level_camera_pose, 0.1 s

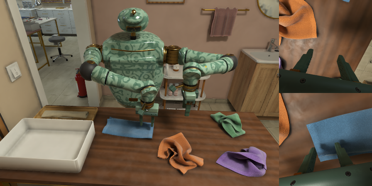R 38 631 743, 0 100 2, -99 0 16, 46. L 234 546 749, 0 100 0, 5 0 100, 60. Base. Camera 686, 0 51 86, 100 0 0
R509658436500600502401500516046 L559636437500600500505500600060 B500500500

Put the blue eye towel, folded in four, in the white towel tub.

R511664436501600501402501519046
